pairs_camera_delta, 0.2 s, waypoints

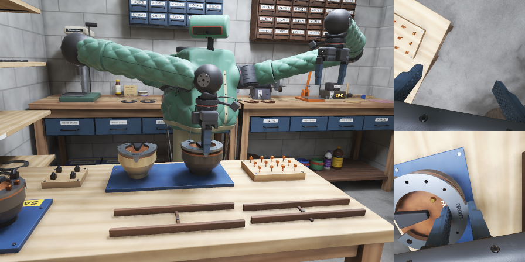R 27 51 869, -3 97 24, 16 24 -96, 27. L 495 -185 1047, -2 97 24, 90 -8 42, 110. Base. Camera 1198, 2 -97 -24

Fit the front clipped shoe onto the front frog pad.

R: position x=+0 y=+4 z=+1 rotation rx=+0.3 ry=+0.0 rz=+0.0 grip=-10 | L: position x=+0 y=+0 z=+0 | base forward=+0 left=+0 turn_left=+0.0
